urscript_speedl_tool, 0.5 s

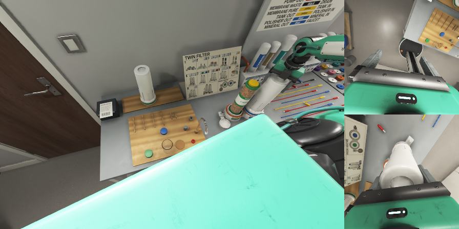R 531 490 502, -2 100 0, 78 2 -63, 90. L -420 202 117, 0 100 0, 90 0 43, 110. Base. Head -25 57. Camera 750, 0 84 55, 100 0 0

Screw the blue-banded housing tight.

speedl(in_tool([-0.005, -0.008, 0.006, 0.02, 0.03, 1.86]), a=5) # right
rq_move(70) # right
speedl(in_tool([-0.001, 0.002, -0.001, 0.00, 0.00, 0.00]), a=5) # left
rq_move(0) # left
set_base([0.000, 0.000, -0.002])
set_head([0.00, 0.00])
